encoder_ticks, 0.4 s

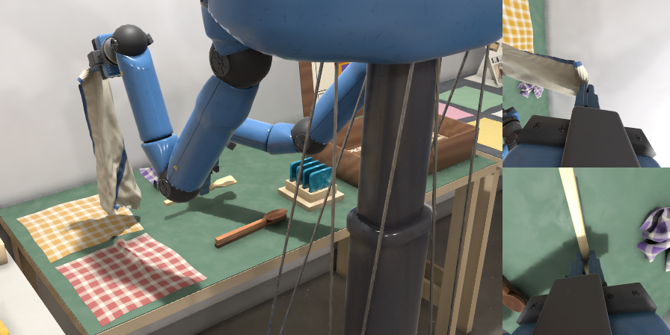R joints -26 29 65 -2 -88 -67, 582 14 857, 11 1 -99, 99 4 11, 13. L joints 12 25 135 11 -97 86, 602 285 1271, 90 0 -43, 43 0 90, 2. Torso joints 727. Base. Camera -818 840 1678, 74 -53 -42, -59 -81 -1
1757,2380,2790,2021,1043,1285,13,2185,2338,3589,2170,945,3027,2,727,0,0,2048

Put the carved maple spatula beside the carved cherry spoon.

1739,2267,2979,2031,943,1296,8,2185,2337,3590,2170,946,3027,3,727,0,0,2048
